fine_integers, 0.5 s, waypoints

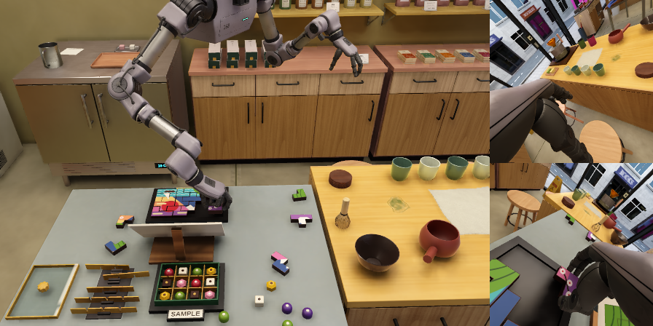R 308 -460 48, 0 0 -100, 81 59 0, 45, tips 15 17 124, 23 77 126, 5 77 125, -12 42 56, -28 39 51. L 419 321 311, 0 0 -100, -100 0 0, 96, tips 15 12 123, 26 -105 124, 5 -106 125, -16 -106 122, -40 -102 103. Base. Camera 995 -1250 953, -47 67 -57, 82 57 -1
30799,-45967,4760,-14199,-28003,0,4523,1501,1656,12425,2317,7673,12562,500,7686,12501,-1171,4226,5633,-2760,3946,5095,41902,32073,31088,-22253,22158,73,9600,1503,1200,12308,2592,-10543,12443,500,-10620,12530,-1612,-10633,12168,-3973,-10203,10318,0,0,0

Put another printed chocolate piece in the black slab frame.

30914,-45907,3794,-14198,-28001,-1,3080,1579,2496,12348,2325,7201,12472,500,7261,12401,-1154,4188,5656,-2727,3914,5172,41904,32077,31091,-22252,22158,73,9600,1500,1197,12309,2592,-10542,12444,500,-10619,12530,-1612,-10633,12168,-3972,-10202,10319,10,-12,0
